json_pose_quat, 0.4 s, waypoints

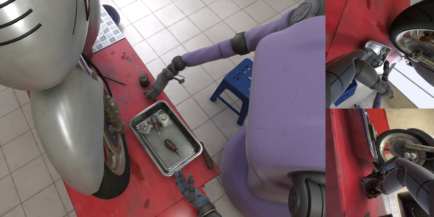R 708 -154 398, 66 28 -70, 7 90 43, 3, tips 17 29 105, 26 47 107, 7 47 107. L 473 205 537, 46 -80 40, -45 18 87, 81, tips 17 8 105, 26 -89 106, 7 -89 106. Camera 477 342 1386, 14 -40 -91, -97 -23 -5
{"right": {"position": [0.708, -0.154, 0.398], "rotation": [0.335, 0.109, 0.916, 0.193], "gripper": 0.003, "thumb": [0.017, 0.029, 0.105], "index": [0.026, 0.047, 0.107], "middle": [0.007, 0.047, 0.107]}, "left": {"position": [0.473, 0.205, 0.537], "rotation": [0.765, 0.545, 0.058, 0.337], "gripper": 0.081, "thumb": [0.017, 0.008, 0.105], "index": [0.026, -0.089, 0.106], "middle": [0.007, -0.089, 0.106]}}

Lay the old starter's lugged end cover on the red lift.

{"right": {"gripper": 0.030, "thumb": [0.016, 0.010, 0.105], "index": [0.026, 0.067, 0.106], "middle": [0.007, 0.067, 0.106]}, "left": {"thumb": [0.017, 0.009, 0.105], "index": [0.026, -0.089, 0.107]}}
